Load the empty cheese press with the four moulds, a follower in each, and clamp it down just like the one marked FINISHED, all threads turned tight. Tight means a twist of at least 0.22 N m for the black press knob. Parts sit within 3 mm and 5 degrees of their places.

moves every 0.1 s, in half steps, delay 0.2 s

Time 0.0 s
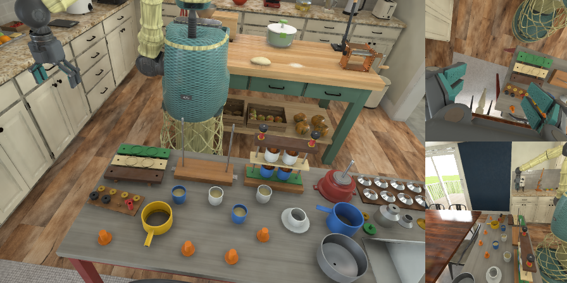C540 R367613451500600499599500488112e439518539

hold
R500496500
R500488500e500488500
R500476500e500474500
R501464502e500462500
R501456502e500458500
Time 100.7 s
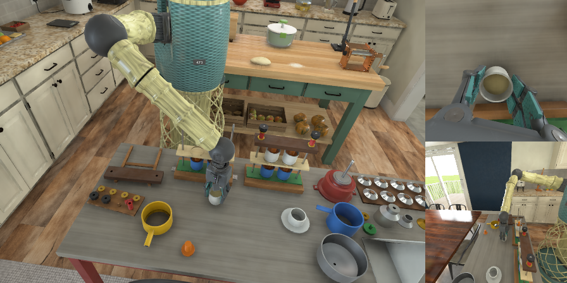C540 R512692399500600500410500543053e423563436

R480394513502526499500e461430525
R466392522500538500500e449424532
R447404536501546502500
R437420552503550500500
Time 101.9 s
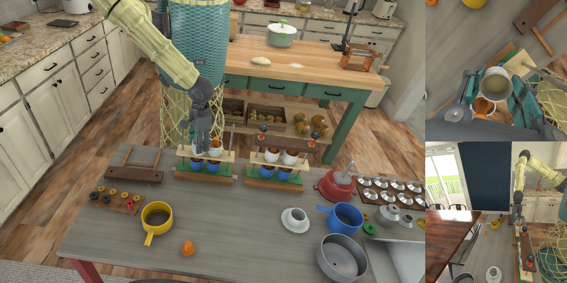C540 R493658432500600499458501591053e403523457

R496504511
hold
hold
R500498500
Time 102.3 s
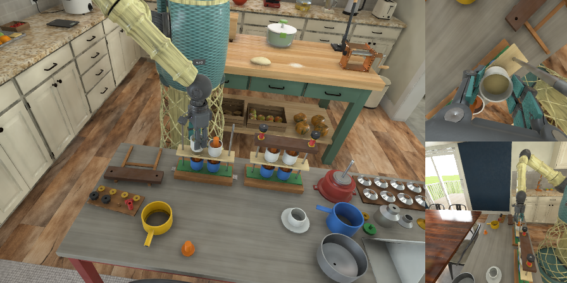C540 R492659435500600500458500591053e403523457

hold
hold
hold
R501506502
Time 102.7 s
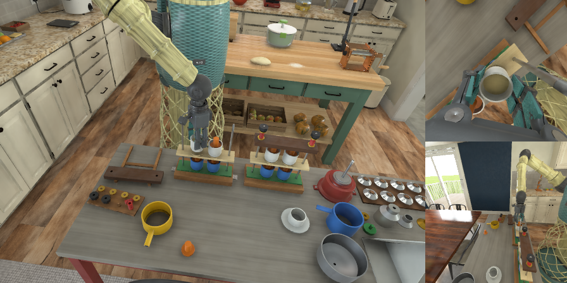C540 R492659435500600500458500591053e403523457

R500512503
R500514503
R501514502
R501512502
R501510502500500500513
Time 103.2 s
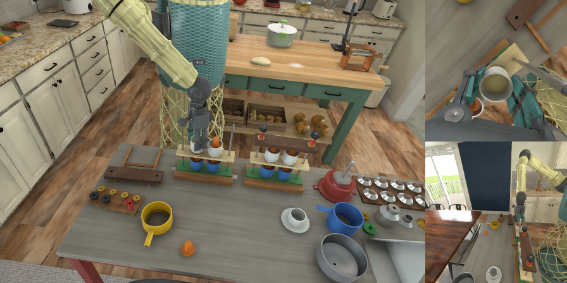C540 R492661435500600500458500591053e404524456

hold
hold
R500500500
R500500500
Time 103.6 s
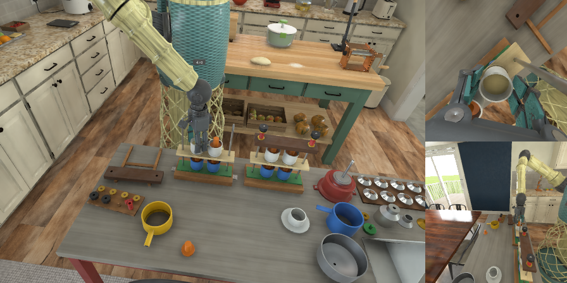C540 R492663435500600500458500591066e405524456

hold
hold
R500486500
R500468500
R503448498
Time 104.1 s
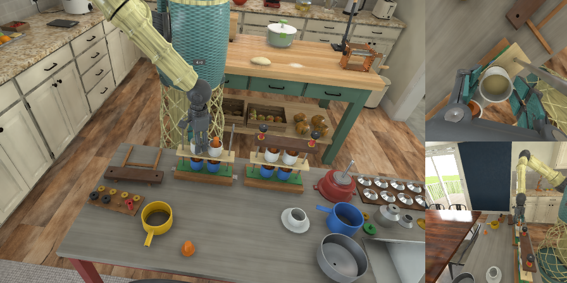C540 R492662435500600500458500591066e405524456

R509438488e478484517
R520442457e487498505
R525458425e501514489
R522480399e512528476
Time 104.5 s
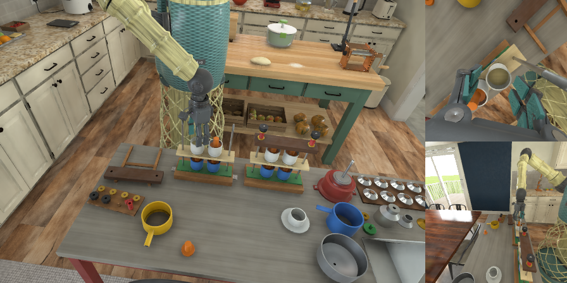C540 R494650432500600500458501591066e401521459

R512498386500500500474e514540469
R503516384e514550466
R496530384e517556464
R492542387e519560462
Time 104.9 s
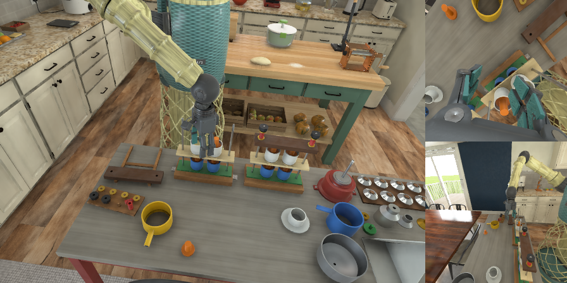C540 R497648408500600501458500591052e404529453

R489548389e520562461
R489552392e522566463
R489554395e526570465
R487558396e530572467
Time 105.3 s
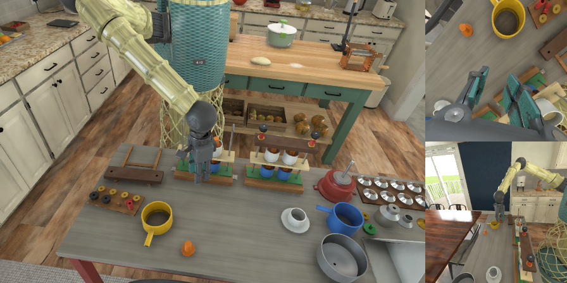C540 R495658385500600501458499591040e408543445

R487560396e533576467
R487558399e532578470
R487556406e535578473
R490548422
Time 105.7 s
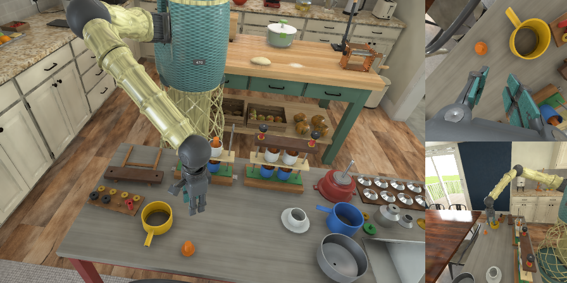C540 R492670363500600501458499591040e414559438

R492540438
R496526460
R498516478
R498508491
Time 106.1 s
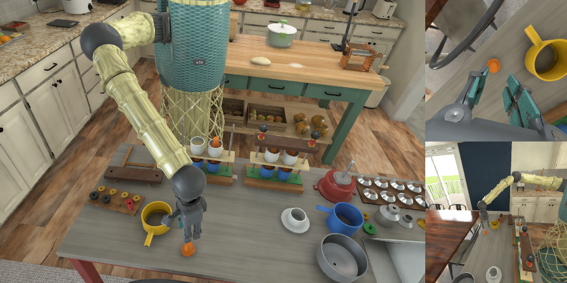C540 R490678349500600501458499591040e421572434

hold
hold
hold
hold
R500510500
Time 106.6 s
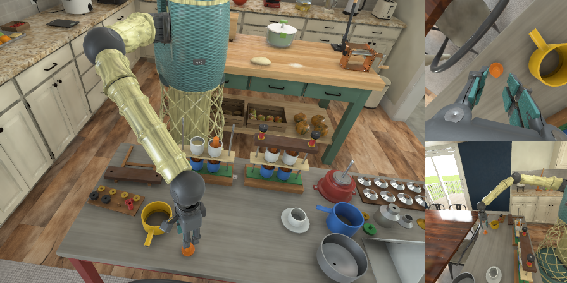C540 R490679348500600500458500591040e421573434

R500522500
R500540500
R502552499
R501554502
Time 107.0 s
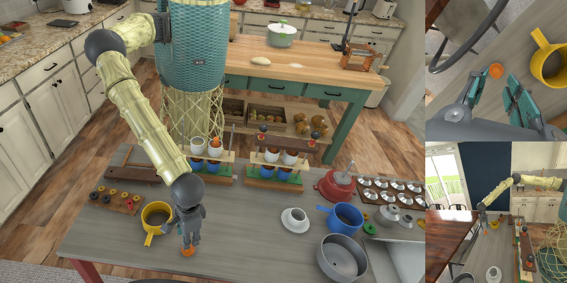C540 R490684347500600500458500591040e422575433

R501546502e506530495
R500532500e503528495
R500520500
R500508500
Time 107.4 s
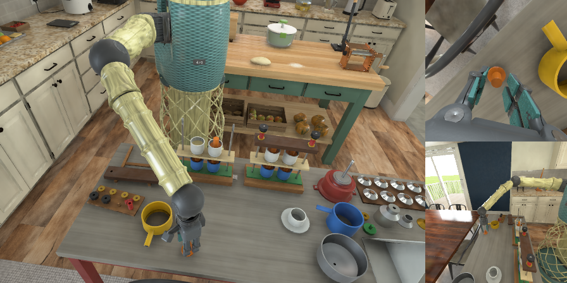C540 R490694347500600500458500591040e424582432

hold
hold
R500500500500502500473
hold
hold
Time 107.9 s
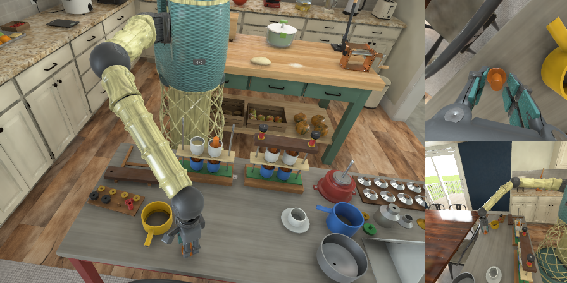C540 R490695347500600500458500591040e424583432

hold
R501496502
R501486502
R500468503
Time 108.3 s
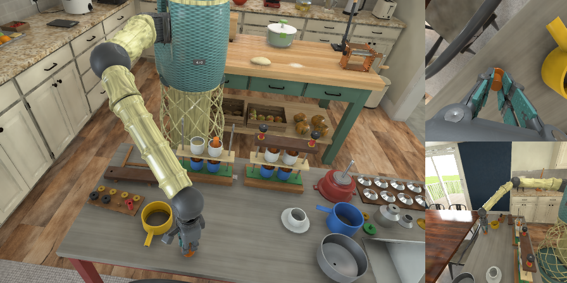C540 R490695347500600500459500591018e424583432

R499438508
R502412519
R504400540e467422516
R504400560e456416522
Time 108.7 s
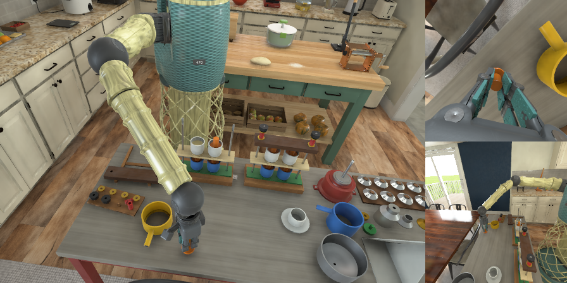C540 R490686348500600499459501591018e421573434

R502410577
R503420589
R504432599
R504440606e459426535
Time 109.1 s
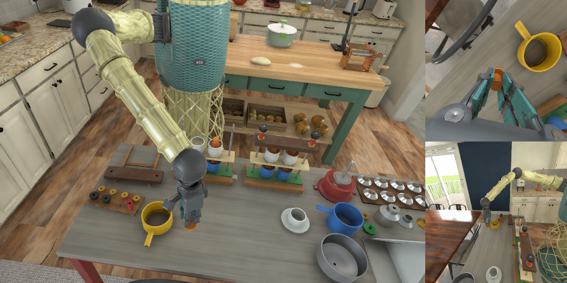C540 R490666362500600499459501591018e412554440

R503450612e460436534
R505456613503498500500e467438536
R503462614e471440538
R503464614e474442538
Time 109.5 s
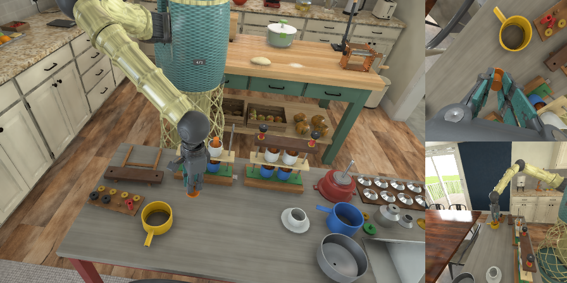C540 R491654385500600499459501591018e404538448

R503468617e477448536
R501474618e480450536
R502484613e486456534
R501490606e492464529
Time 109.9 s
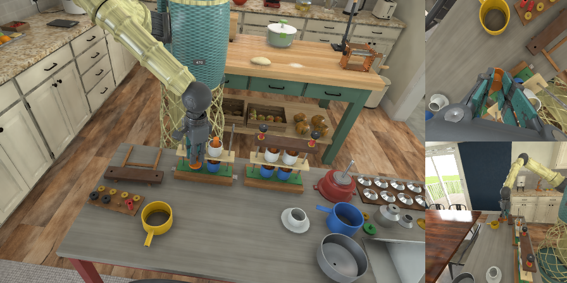C540 R491647409500600499458501591018e398526456

R503498592e496472521
R503502572e501480514
R503506549e503488508
R502506529
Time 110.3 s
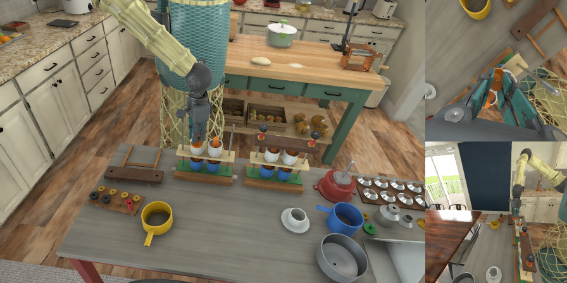C540 R491645430500600499458501591018e398519461

R500502513
R499500506
hold
hold
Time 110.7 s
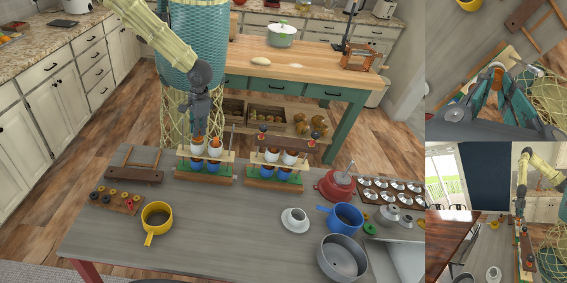C540 R492646435500600500458500591018e398518462

hold
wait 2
R503510500
R503520500
R502528499
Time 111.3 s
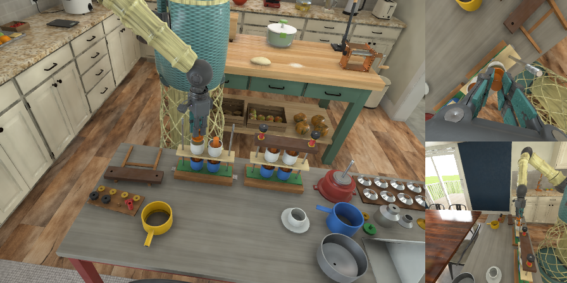C540 R492646435500600500458500591018e398518462

R502530499
R500526500
R501518502500500500513
hold
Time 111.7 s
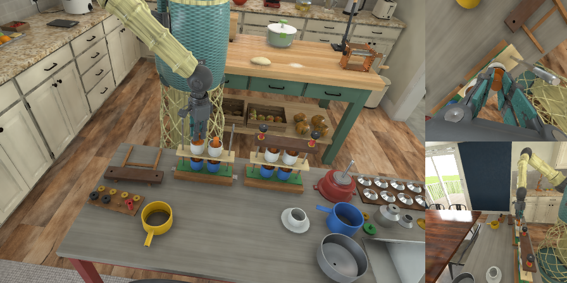C540 R492652435500600500458500591018e401520459

R501502502
hold
R500500500
hold
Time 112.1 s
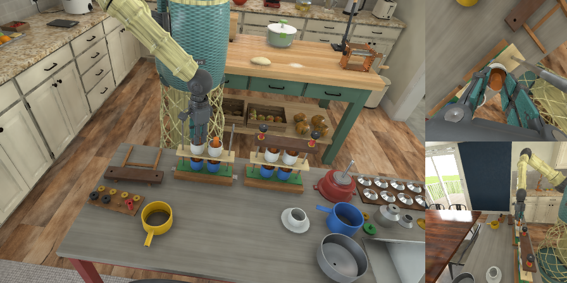C540 R492654435500600500458500591031e402521459

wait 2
R500486500e490498503
R501468502e483492511
R502444503500502500500e480478523
R502424506500506500500e477468533
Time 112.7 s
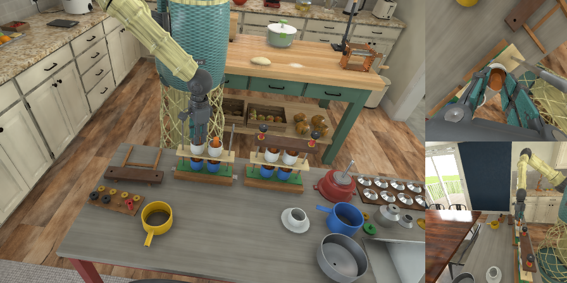C540 R492652435500600500458500591031e400520460

R496404508500508500500e466460541
R485396510500510500534e455460550
R453410501500514500500e435470553
R423436492501516502500e417486550
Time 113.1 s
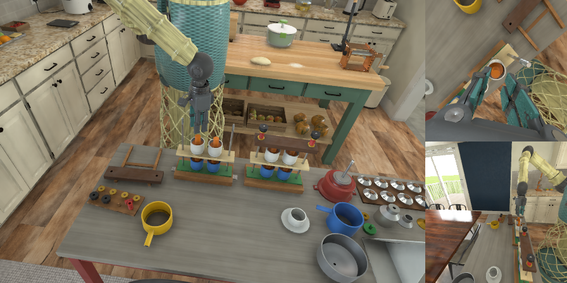C540 R491635437500600500462500593032e393512469

R401474484501516502500e412502541
R394510479501516502500e415516531
R399540478501518502500e426526520
R406560477500518500500e440530511
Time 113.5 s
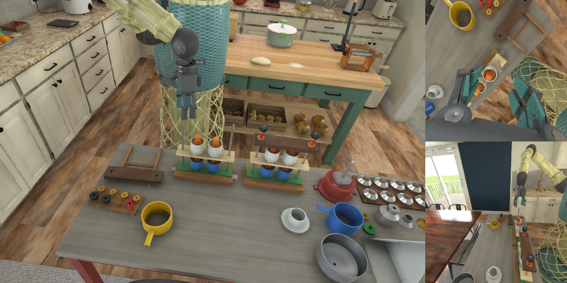C540 R474624435501600500473500596065e374512478

R416578477498518501500e454532500
R423588479500518503500e467536490
R431596480500518503500e476538483
R437600481500518500500
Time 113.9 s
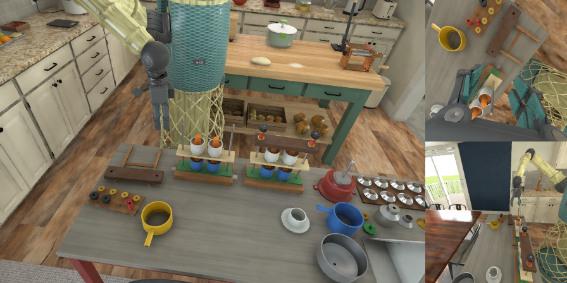C540 R455637430501600500486500599065e363519479

R442602484500516500500
R445604485498516501500e495542471
R450602485498514501500e497544470
R456596486498510501500e498544468
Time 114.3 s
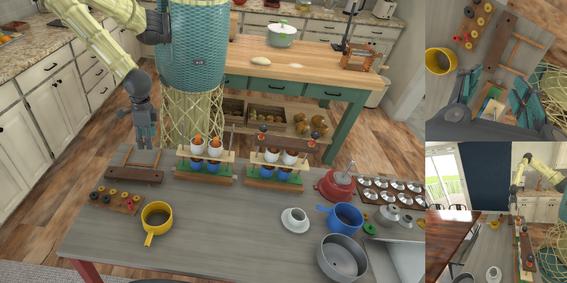C540 R441659426501600501499499600065e360528473

R463582488498506501500e501538472
R473564491500504500500e503532478
R483542495e502522486
R490524497e501512492
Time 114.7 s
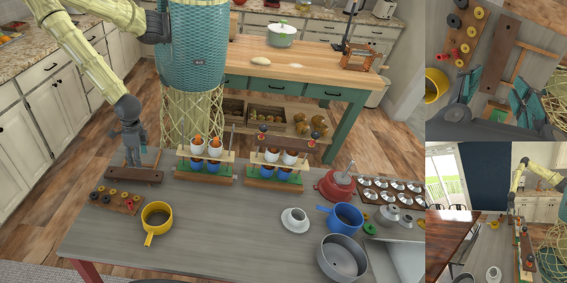C540 R432678423500600500506500600065e360537467

R496510501498500501500e502506496
R500502500
hold
hold
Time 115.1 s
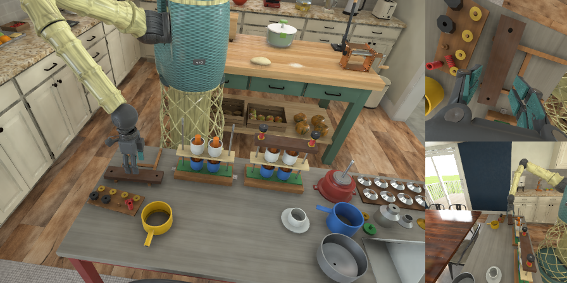C540 R430683422500600500506500600066e360539466

hold
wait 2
R501512502
R501528502
R498544501
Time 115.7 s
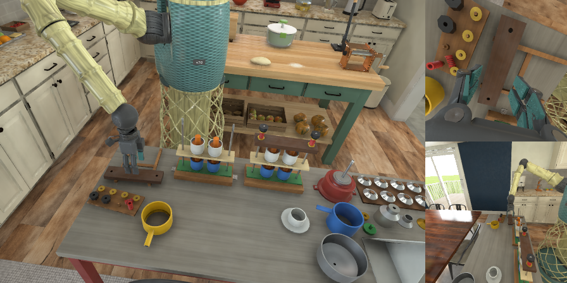C540 R430683422500600500506500600065e361539466

R498552501e513528475
R501546502e510528477
R501534502
R500524500
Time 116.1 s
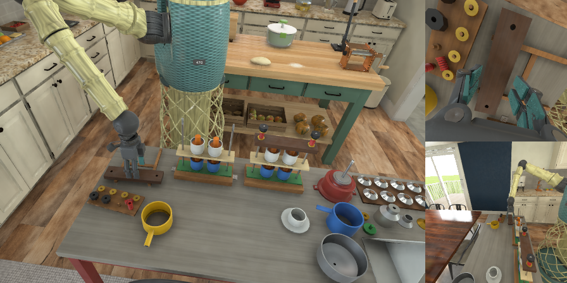C540 R430692423500600500506500600065e363543462

R500516500
R501508502
R501504502
hold
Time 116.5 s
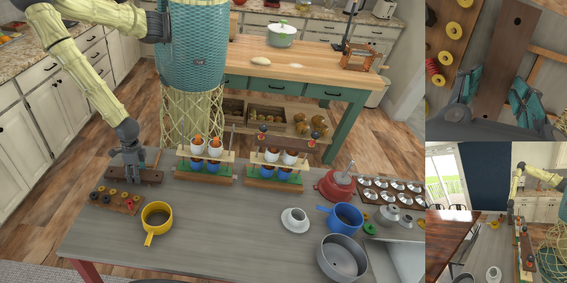C540 R430698422500600500506500600065e365546459

R501498502500500500484
R501498502
hold
hold
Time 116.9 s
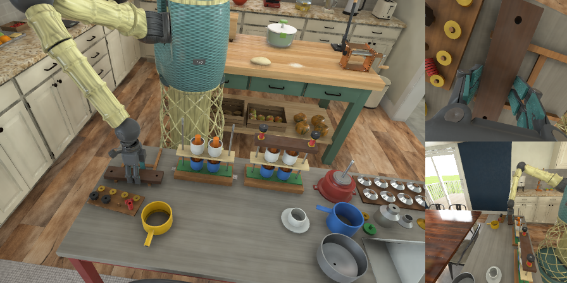C540 R430698423500600500506500600057e365546459

hold
R500500500500500500491
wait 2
R500486500
R503468500
R507438499e484470528
R516414498e482458535
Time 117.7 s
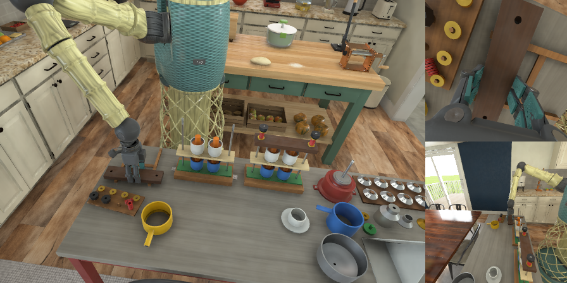C540 R430696422500600500506500600057e364544460

R533400494500502500500e495452532
R554398491e514450522
R568406490501502502500e529456511
R575414489e536460504
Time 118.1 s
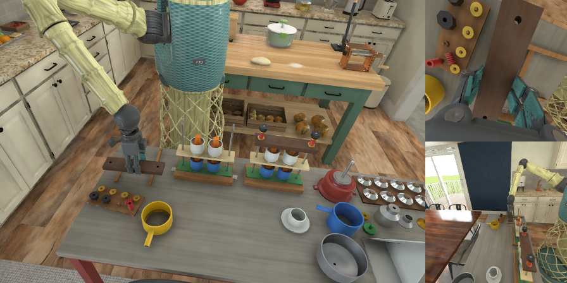C540 R433681422501600499507501600057e362537466

R580420488e543462500
R584420487e548464496
R588422489500502500500e552466495
R592426491
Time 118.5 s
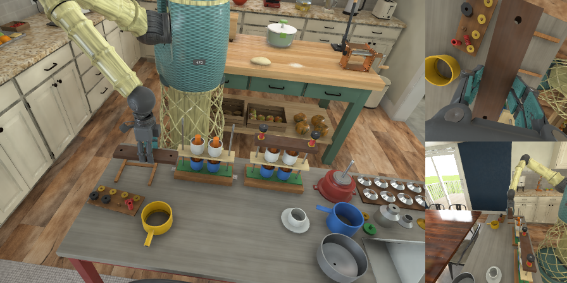C540 R451660419500600500508500600057e372526467

R595430494500502500500
R594432497
R594436503500502497500e558476496
R592438507e555480495
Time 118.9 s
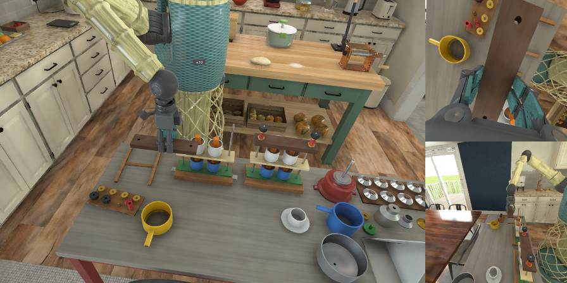C540 R471644418499600500509500600057e386518466

R590442511500502500500e557478498
R587444513
R577450514
R559460510
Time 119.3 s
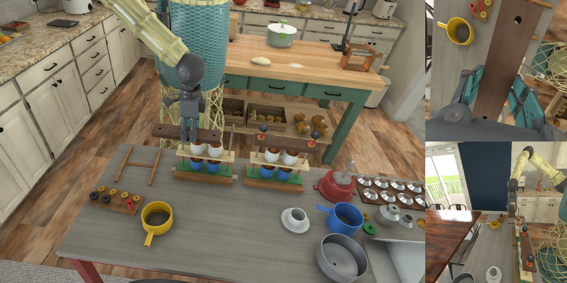C540 R490632419500600500511500599057e399514466

R536474507
R518486504
R508492501
R504496502
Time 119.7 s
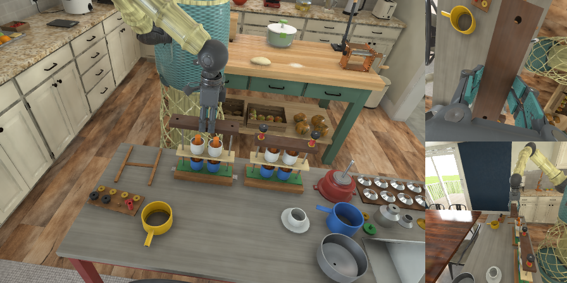C540 R501624421499600500511500599057e406511466

hold
hold
hold
hold
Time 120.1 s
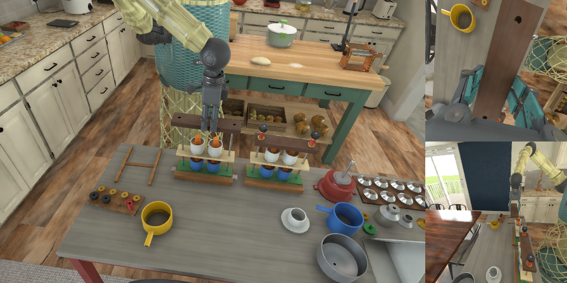C540 R502624421500600500511500599057e406510466

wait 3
R501500512
R503500526e495496504
R506502543
R506504553500502500500
R505510549
